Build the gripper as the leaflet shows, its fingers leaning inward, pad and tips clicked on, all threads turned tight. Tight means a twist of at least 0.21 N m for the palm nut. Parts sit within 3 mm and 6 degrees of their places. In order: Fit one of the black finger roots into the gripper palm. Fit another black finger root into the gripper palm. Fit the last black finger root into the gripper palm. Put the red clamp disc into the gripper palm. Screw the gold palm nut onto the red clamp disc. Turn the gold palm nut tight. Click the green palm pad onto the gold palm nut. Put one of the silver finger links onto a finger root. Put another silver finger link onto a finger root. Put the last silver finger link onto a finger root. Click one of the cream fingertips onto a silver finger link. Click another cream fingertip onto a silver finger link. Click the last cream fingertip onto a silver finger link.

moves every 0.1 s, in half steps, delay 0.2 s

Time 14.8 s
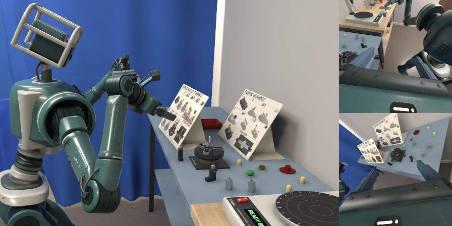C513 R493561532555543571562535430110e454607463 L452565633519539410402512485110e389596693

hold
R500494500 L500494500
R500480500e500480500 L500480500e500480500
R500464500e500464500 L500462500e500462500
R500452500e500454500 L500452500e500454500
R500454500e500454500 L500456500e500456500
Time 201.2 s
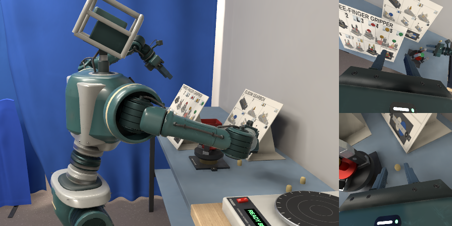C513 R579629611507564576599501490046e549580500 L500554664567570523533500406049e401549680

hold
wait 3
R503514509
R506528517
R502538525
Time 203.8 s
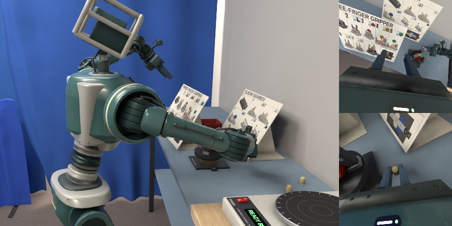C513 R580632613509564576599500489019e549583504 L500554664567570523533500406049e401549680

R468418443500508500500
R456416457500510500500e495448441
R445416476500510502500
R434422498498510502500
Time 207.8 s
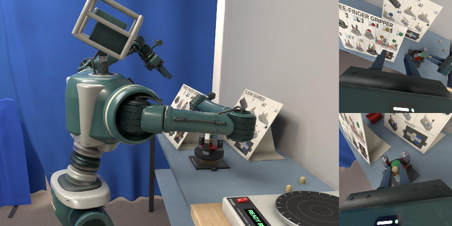C513 R543601613528563573593500464019e552567502 L499554664567570523533500406049e402550680

R500526500
R500518500
R500510500
R500508500
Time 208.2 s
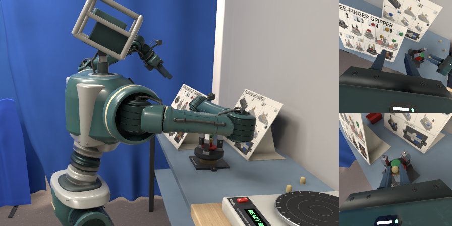C513 R543601613529562573593500464019e552568502 L499554664567570524533500406049e402550680

hold
hold
R500506500498500502510
R500504500
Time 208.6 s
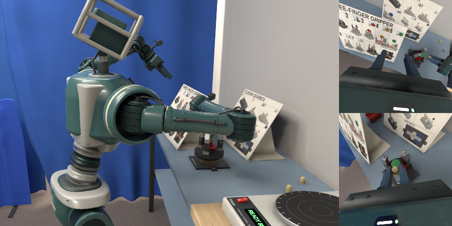C513 R543601613528563572593500464019e552567502 L499554664567570523533500406049e402550680

hold
R502494500
R506470499500502500500
R517446492500504500500
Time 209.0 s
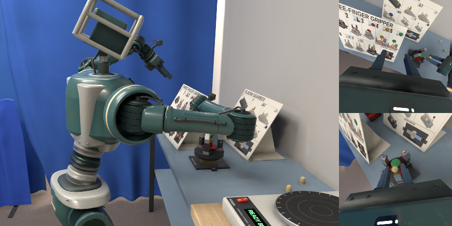C513 R543601613528564571593500464029e552567502 L500554664567570523533500406049e402550680

R544442476498508500500e502462474
R575454461498512500517e497466455 Le498496500
R594470451498514502500e494478446
R599484448498514502500e492488444
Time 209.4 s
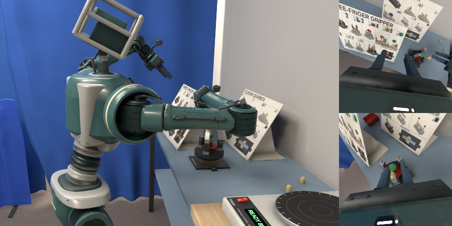C513 R550591610531565570592500460029e552562500 L499554664567570523533500406049e402549680

R599490448498514502500
R599494446498514500500
R599496446498514500500
R599500446498514502500
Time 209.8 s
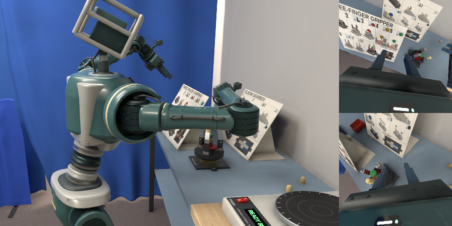C513 R570588599537566566587500451046e550559489 L499554664567570523533500406049e401549680

R599504448498514502500
R599508448498514502500
R599514448498514500500
R599522448498514500500
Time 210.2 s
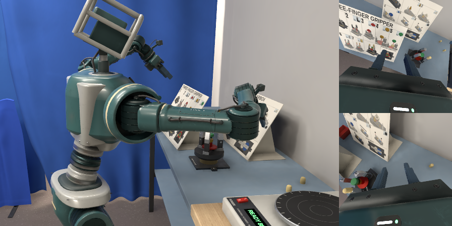C513 R591588588542567561582501443046e549560483 L499554664567570523533500406049e401549680

R594534451498514502500e502508500
R588546455498514502500e501508504
R581560460498514500500
R572574464498514500500
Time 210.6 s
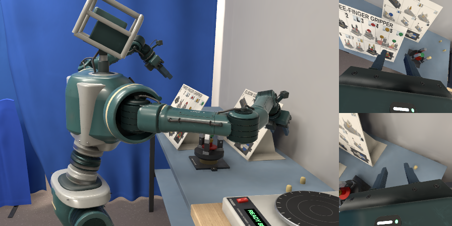C513 R611593577547569555576501435046e548562482 L499554664567570523533500406049e401549680

R559588470498514502500
R546596477498514502500
R533600485498514502500
R523598493498512500500
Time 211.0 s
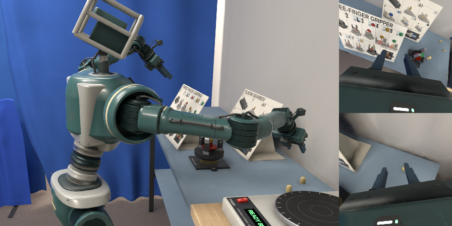C513 R625609570552570550569500428046e549566485 L500554664567570523533500406049e402549680

R514580498500510500500
R506558501500506500500
R502530500
hold
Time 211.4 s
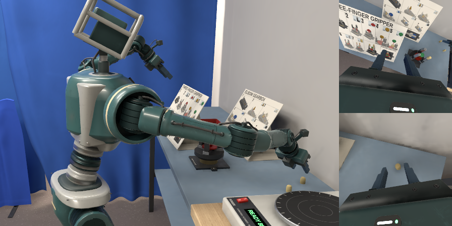C513 R630628569555571545563500422046e549574490 L500554664567570523533500406049e402549680

hold
hold
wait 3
R512514504
R521528507
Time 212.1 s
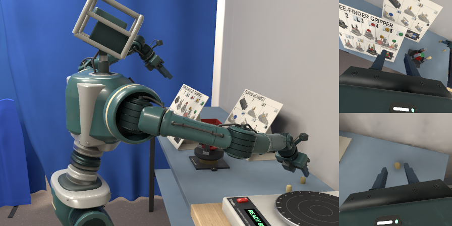C513 R630630569555571544563500422046e549576491 L500554664567570523533500406049e402549680

R523538511
R518536513500502500486
R512530512
R509520507
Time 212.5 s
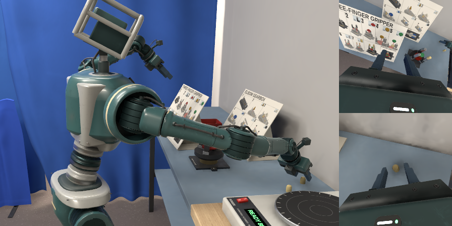C513 R634636570555571544563500422046e549579496 L500554664567570523533500406049e402549680

R506508503
hold
hold
R500500502500500500468
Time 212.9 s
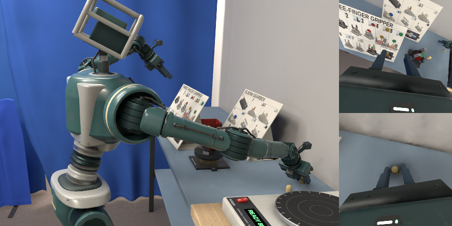C513 R635640572555571544562500421032e549582501 L500554664567570523533500406049e402549680

hold
hold
hold
hold
hold
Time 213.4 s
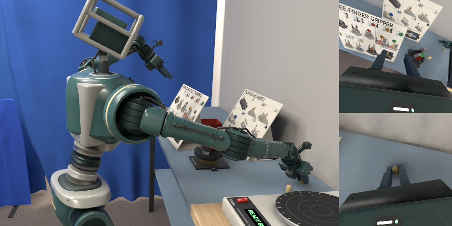C513 R635640572555571544562500421019e549582502 L500554664567570523533500406049e402549680

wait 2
R498466500
R495432503
R484406510
R467404517e507444469
R450406525e504448470
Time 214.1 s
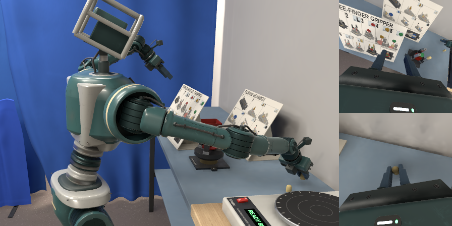C513 R635633572556571544562500421019e550578499 L500554664567570523533500406049e402549680

R436416533e502456476
R425430541
R418440546
R414450550
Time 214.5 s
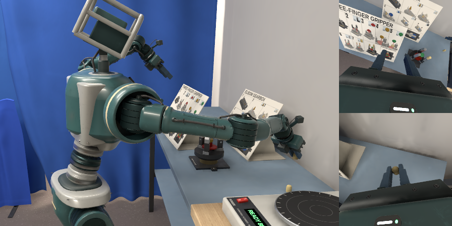C513 R625614577556571544562500422019e551568493 L500554664567570523533500406049e401549680

R410456549
R405462551
R405468553
R405472554
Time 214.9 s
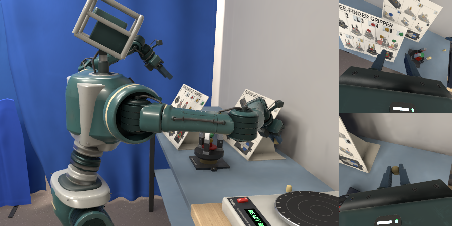C513 R607602587556571544562500422019e551563493 L500554664567570523533500406049e402549680

R405474554e504478543
R403476552
R403478552
R403480554
